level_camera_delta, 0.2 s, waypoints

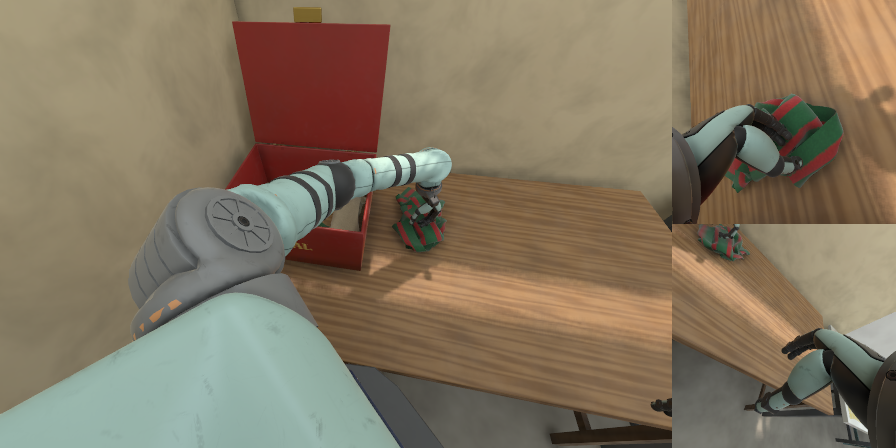R 447 491 12, 0 100 -1, 43 0 90, 71, tips 12 -3 105, 17 81 106, 3 81 105. L 221 615 516, -46 88 -14, -84 -48 -26, 27, tips 12 -20 104, 18 -59 105, 3 -59 105. Base. Head 54 49. Camera 1475, -2 77 64, 100 3 0

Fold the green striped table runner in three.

R499500501500500500499t500500500m500500501 L496507499500500500501t500500500i500500500m500500500 B500501500 E499500
